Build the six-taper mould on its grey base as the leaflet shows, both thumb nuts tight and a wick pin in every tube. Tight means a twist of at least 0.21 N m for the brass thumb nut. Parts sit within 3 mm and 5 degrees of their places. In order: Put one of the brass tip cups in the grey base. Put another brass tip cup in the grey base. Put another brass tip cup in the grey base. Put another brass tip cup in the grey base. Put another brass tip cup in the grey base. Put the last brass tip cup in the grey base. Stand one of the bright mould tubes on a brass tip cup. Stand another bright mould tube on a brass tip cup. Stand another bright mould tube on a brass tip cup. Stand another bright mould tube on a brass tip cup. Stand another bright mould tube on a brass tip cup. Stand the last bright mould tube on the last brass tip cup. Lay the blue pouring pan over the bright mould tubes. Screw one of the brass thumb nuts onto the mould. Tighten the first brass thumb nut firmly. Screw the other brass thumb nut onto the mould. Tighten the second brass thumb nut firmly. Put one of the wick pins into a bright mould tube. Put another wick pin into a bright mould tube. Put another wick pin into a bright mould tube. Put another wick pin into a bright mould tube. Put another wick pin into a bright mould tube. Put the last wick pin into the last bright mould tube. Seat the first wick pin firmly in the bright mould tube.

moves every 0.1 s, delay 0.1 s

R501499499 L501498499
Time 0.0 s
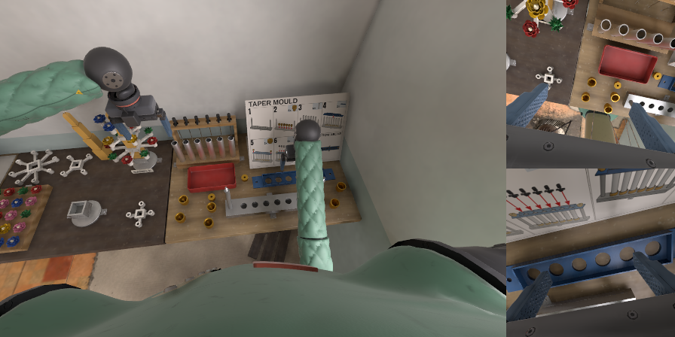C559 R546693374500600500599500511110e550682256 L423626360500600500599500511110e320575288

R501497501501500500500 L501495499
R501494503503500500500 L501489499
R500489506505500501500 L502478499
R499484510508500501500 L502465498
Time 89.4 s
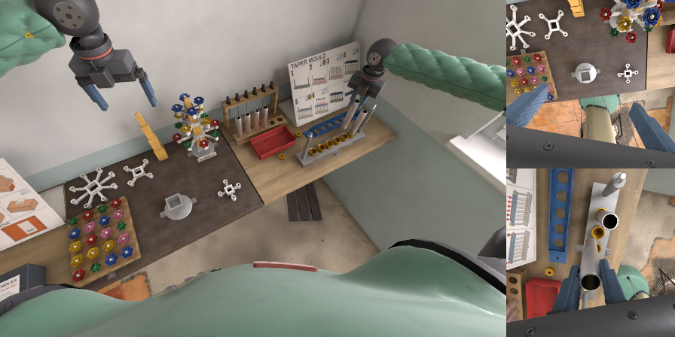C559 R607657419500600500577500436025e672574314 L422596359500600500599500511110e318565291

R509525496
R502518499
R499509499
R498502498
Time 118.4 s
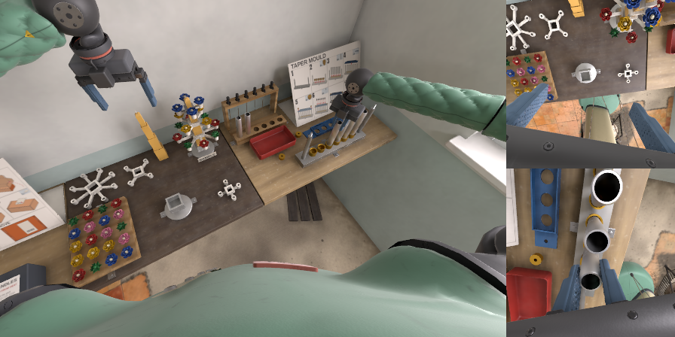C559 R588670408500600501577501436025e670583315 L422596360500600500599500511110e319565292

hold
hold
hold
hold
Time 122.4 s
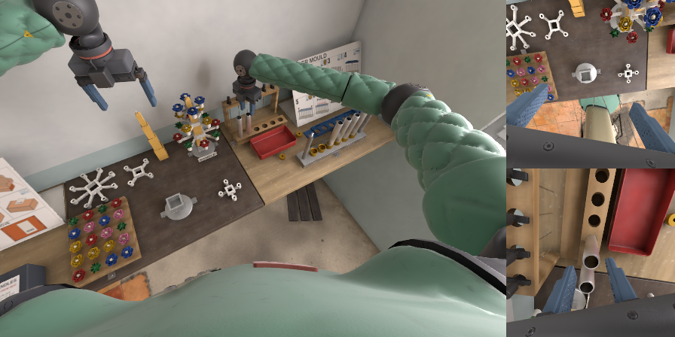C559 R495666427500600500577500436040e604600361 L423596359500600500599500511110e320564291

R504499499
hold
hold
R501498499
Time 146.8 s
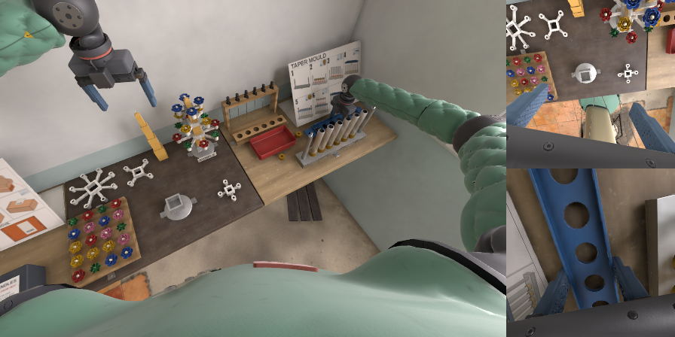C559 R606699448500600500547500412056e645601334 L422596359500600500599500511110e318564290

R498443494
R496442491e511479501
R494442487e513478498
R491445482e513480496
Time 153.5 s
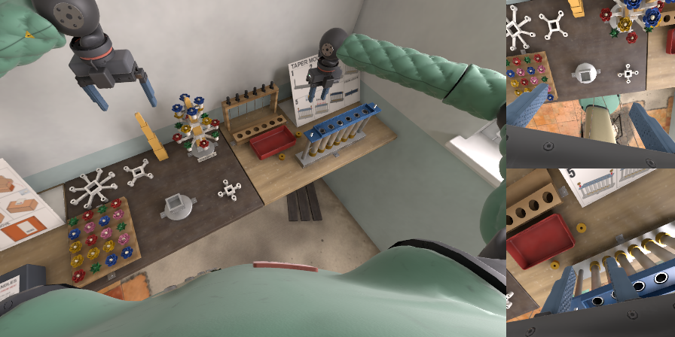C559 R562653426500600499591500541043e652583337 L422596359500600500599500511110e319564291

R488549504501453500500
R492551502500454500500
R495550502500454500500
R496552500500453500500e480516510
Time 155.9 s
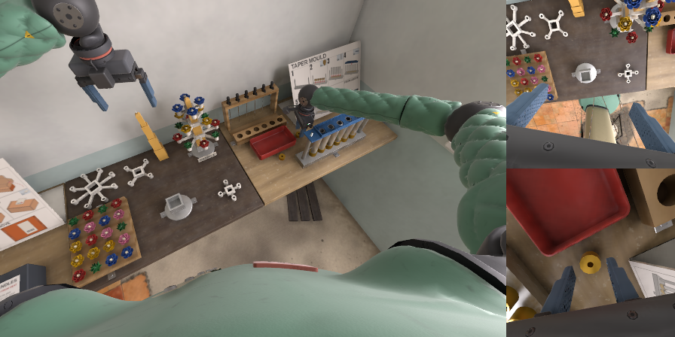C559 R557704428500600500478500597043e637599342 L422596359500600500599500511110e319565291

R500505499
hold
hold
R501498499500500500460
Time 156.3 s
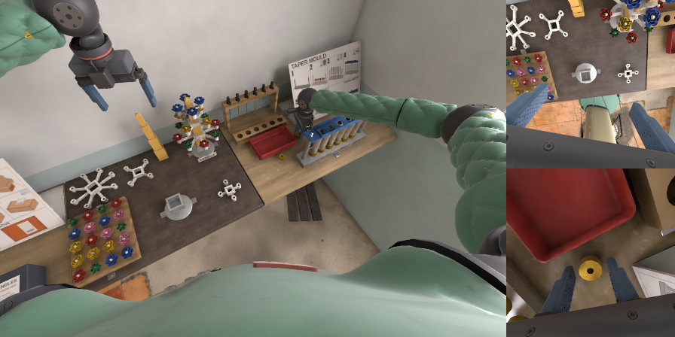C559 R557705428500600500478500597043e637600342 L422596359500600500599500511110e319564291

R500498499500500500460
R500498499500500500463
hold
R501497499
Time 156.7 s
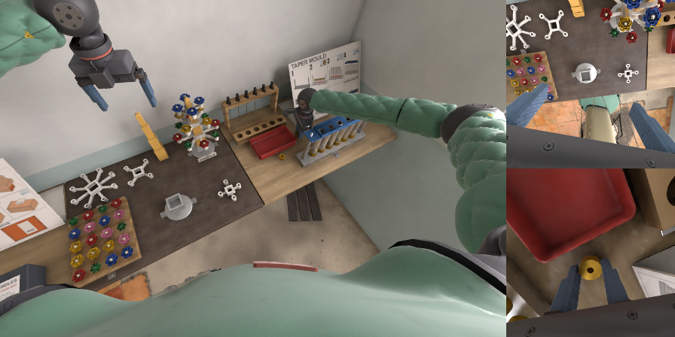C559 R557705428500600500478500597029e637600342 L422596359500600500599500511110e319564291

R501490499
R502479499500498500500
R508465501500493500500e506484503
R517454502500489500500e513476501
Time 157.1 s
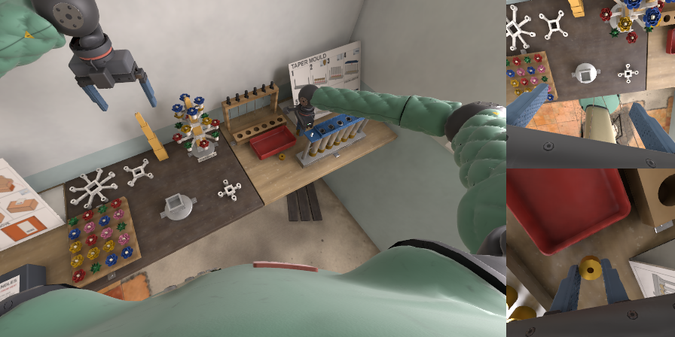C559 R558698428501600500473500596029e640596342 L422596359500600500599500511110e319564290

R527450503500487500500
R534453503500487500500
R540455504500486500500
R542459503499486500500
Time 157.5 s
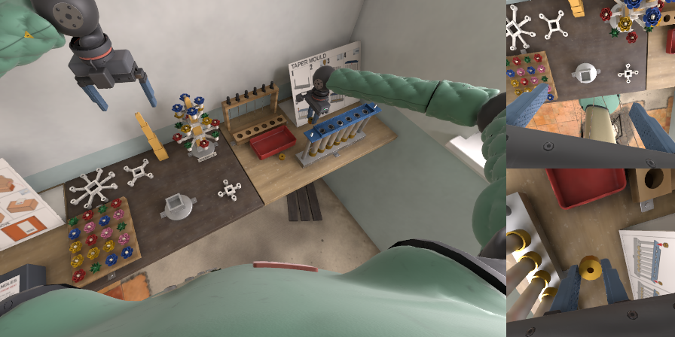C559 R574676431501600500453500588029e651585337 L422596359500600500599500511110e319564291

R544461502499487500500
R545461502500487500500e518478489
R544463500500486500500
R546462500500486500500
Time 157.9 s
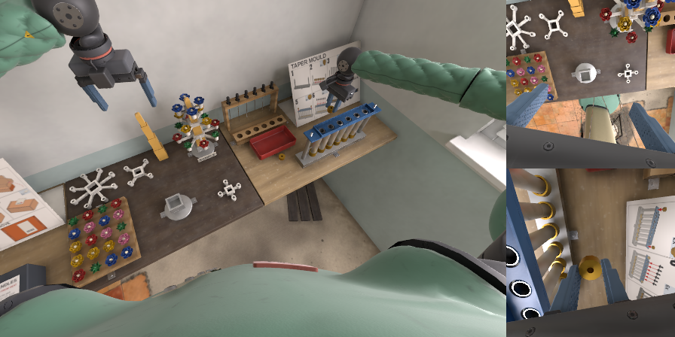C559 R590662431500600500438500579029e661575330 L422596359500600500599500511110e318564291

R547463498500486500500
R548464497500486500500
R548467497500487500500
R548469497500487500500
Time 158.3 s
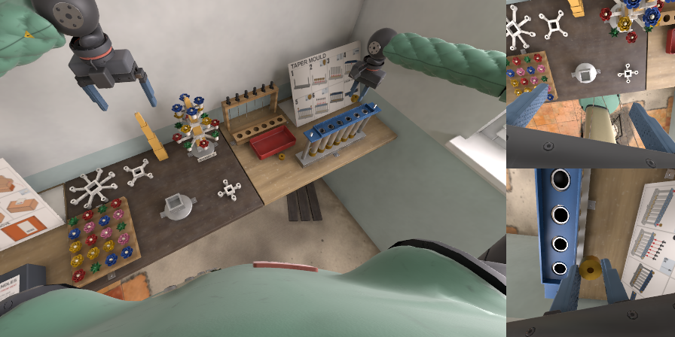C559 R610648431500600500424500565029e670568320 L422596359500600500599500511110e318564291

R547476497500488500500e509488490
R542485496500489500500
R530500496500491500500
R518514497500493499500
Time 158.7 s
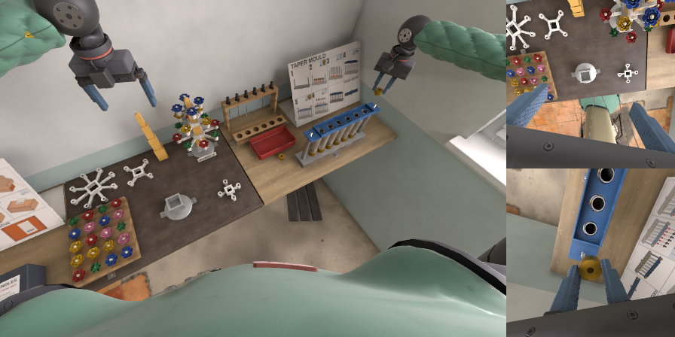C559 R628644430499600500414499551029e674564313 L422596359500600500599500511110e318565291

R507518498500496499500
R501515499
R499506499
R499500498
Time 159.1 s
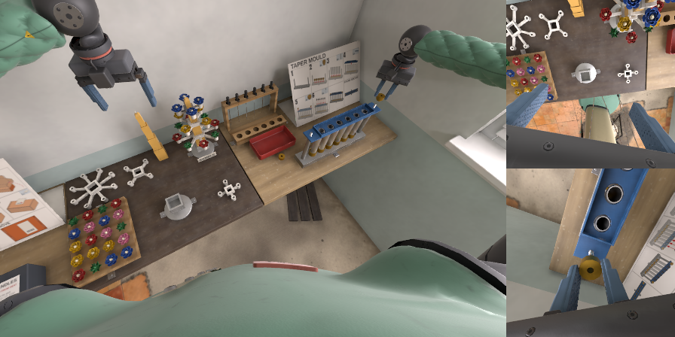C559 R630649430500600500413500548029e674566313 L422596359500600500599500511110e318565291

hold
hold
hold
hold
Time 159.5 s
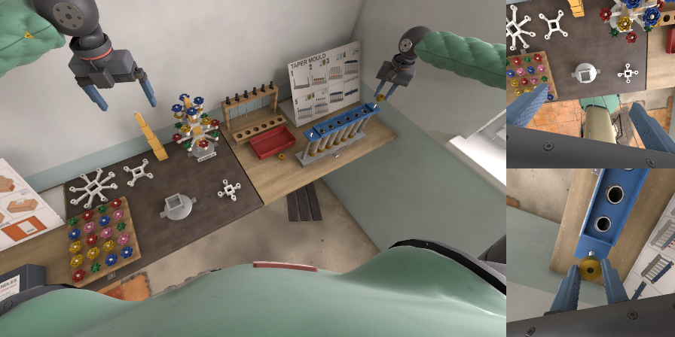C559 R630649429500600500413500549029e674566313 L422596359500600500599500511110e318565291

R498498500
hold
R498498499
hold
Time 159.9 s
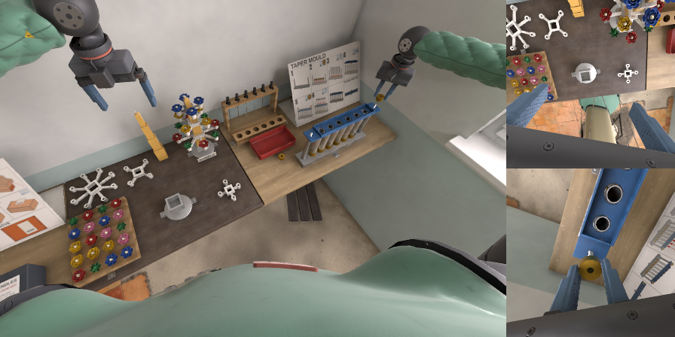C559 R629649430500600500413500549029e674566313 L422596359500600500599500511110e318565291

hold
R499497498
R499498498
R499501499
R499504499
R499504499
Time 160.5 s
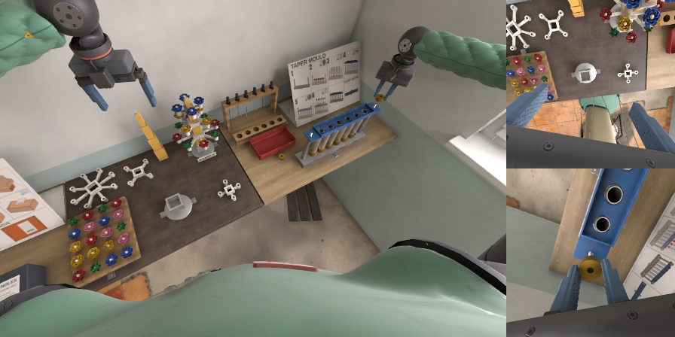C559 R629650430500600500413500549029e674566313 L422596359500600500599500511110e318565291

R499504498
R499503498
R499502498
R499502499
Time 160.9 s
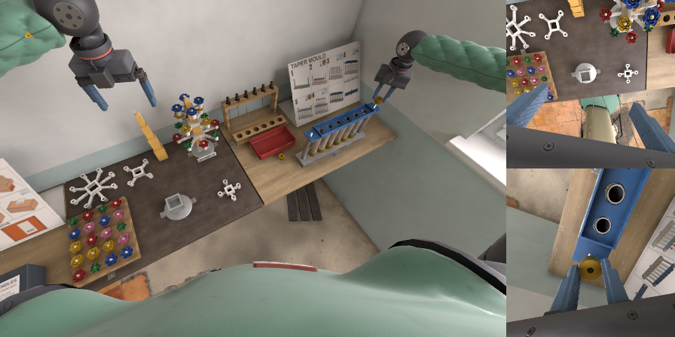C559 R629653429500600500413500549029e674567313 L422596359500600500599500511110e318565291

R499503499
R499503499
R499502499
R499502498
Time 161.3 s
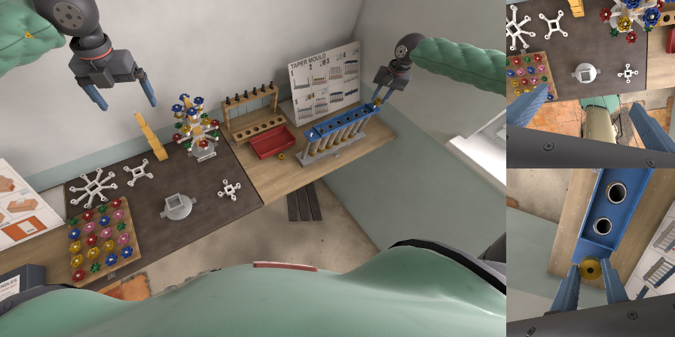C559 R629655430500600500413500549029e673568314 L422596359500600500599500511110e318565291

R499502498
R499503498
R499503499
R499503499
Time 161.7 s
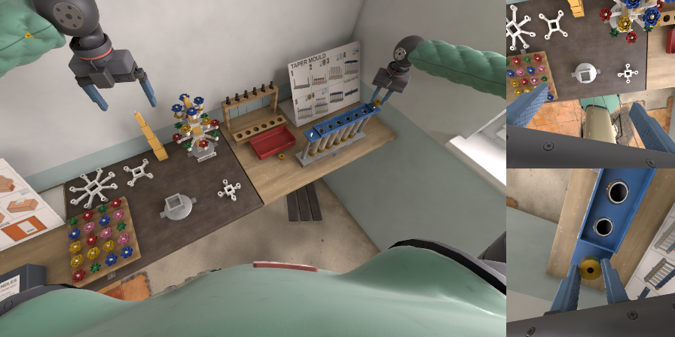C559 R629657430500600500413500549029e673568314 L422596359500600500599500511110e318565291

R499503499
hold
hold
R499497499
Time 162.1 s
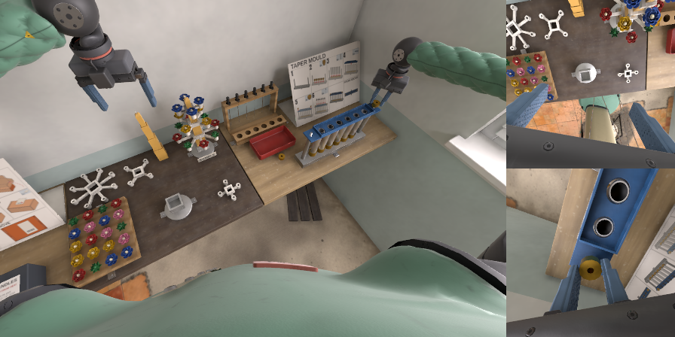C559 R629657430500600500413500549029e673569315 L422596360500600500599500511110e318565292

hold
hold
hold
hold
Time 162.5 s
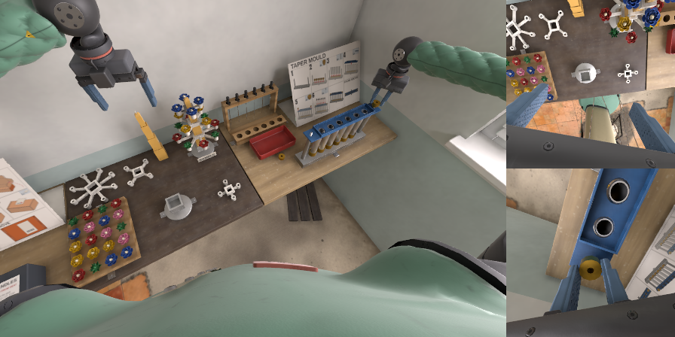C559 R629657430500600500413500549029e673569314 L422596359500600500599500511110e318565291

hold
R499496498500513500500
R499496498500527500500
R499497498500541500500
R499497498500549500500
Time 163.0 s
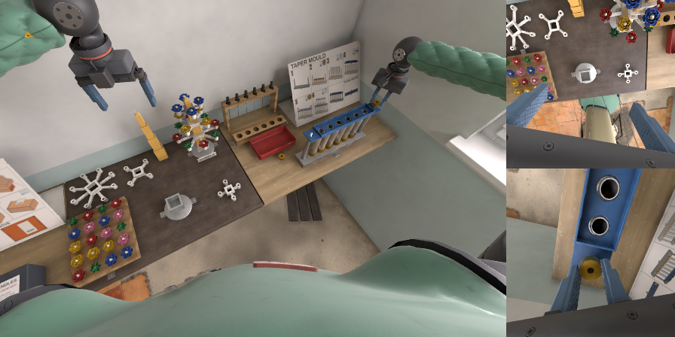C559 R629657429500600499428500569027e673569314 L422596359500600500599500511110e318564291

R499497498500554500500e495503507
R499497498500555500500
R499497498500556500500
R499497498500554500500
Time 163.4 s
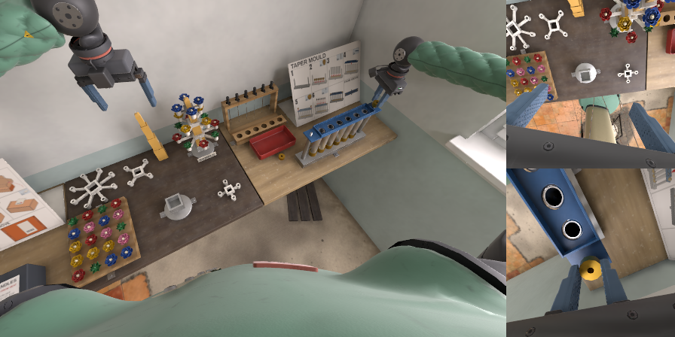C559 R629657429500600500497500600027e673570313 L422596359500600500599500511110e318564291

R499497498500555500500e495504506
R499497498500554500500
R499497498500554500500
R499497498500554500500e495504506
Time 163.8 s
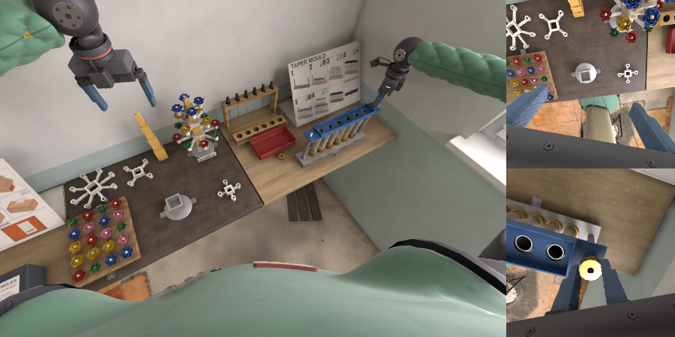C559 R629657429500600500569500572027e673571313 L422596359500600500599500511110e318564291

R499497498500555500500
R499497498500554500500
R499497498500554500500e495505506
R499497498500556500500
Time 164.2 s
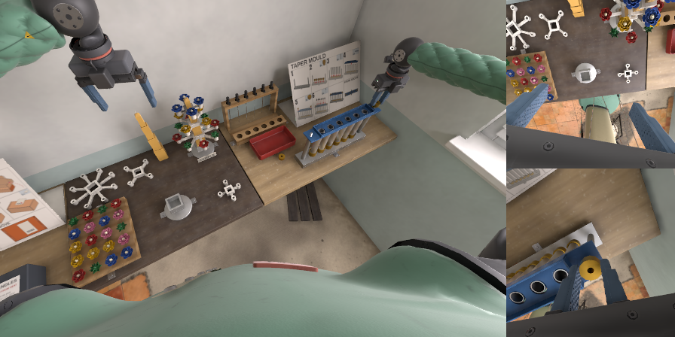C559 R629657429500600501600500502027e673571313 L422596359500600500599500511110e318565290

R499497498500556500500
R499497498500555500500e495504506
R499497498500555500500
R499497498500554500500
